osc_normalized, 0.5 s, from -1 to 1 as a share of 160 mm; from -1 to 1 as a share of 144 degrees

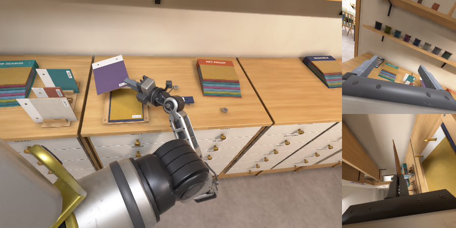R 472 -283 131, 90 43 -10, -1 -21 -98, 4. L 342 273 450, 97 -22 -7, -21 -97 14, 110. Base. Camera -37 -111 622, 49 -39 -78, -51 -86 11

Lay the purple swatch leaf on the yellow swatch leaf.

[-0.314, -0.110, -0.240, 0.092, 0.047, -0.078, 1.00, 0.000, 0.000, 0.000, 0.000, 0.000, 0.000, -1.00, 0.000, 0.000, 0.000]
